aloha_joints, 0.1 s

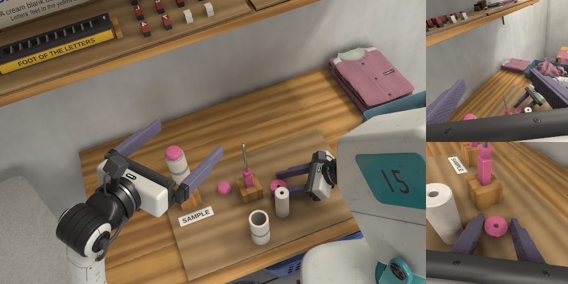R joints 43 8 -54 89 55 -56 162, 502 169 26, 25 78 -58, 95 -30 0, 53. L joints 18 76 63 120 -65 92 9, 325 348 478, 82 -49 -29, -53 -85 -5, 128. Torso joints 311. Camera -182 209 1095, 62 11 -77, 0 -99 -14
[0.307, 1.328, 1.095, 2.093, -1.130, 1.603, 0.150, 1.00, 0.751, 0.135, -0.936, 1.552, 0.964, -0.970, 2.826, 0.42, 0.311]

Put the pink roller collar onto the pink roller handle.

[0.307, 1.328, 1.095, 2.093, -1.130, 1.603, 0.150, 1.00, 0.750, 0.135, -0.936, 1.553, 0.964, -0.971, 2.826, 0.31, 0.311]
